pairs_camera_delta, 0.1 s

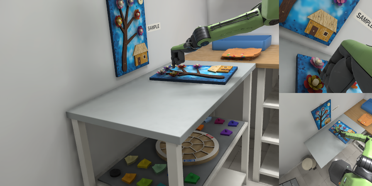R 172 -134 1317, -16 84 52, -55 -51 66, 0, tips 21 44 80, 18 46 124, 6 44 74, -10 40 66. Base. Camera 379, -10 -94 -32

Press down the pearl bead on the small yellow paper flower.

position x=+1 y=+1 z=+0 thumb thumb_x=+0 thumb_y=+0 thumb_z=+0 index index_x=+0 index_y=+2 index_z=+0 middle middle_x=+0 middle_y=+0 middle_z=+1 ring ring_x=+0 ring_y=+0 ring_z=+0 | base forward=+0 left=+0 turn_left=+0.0
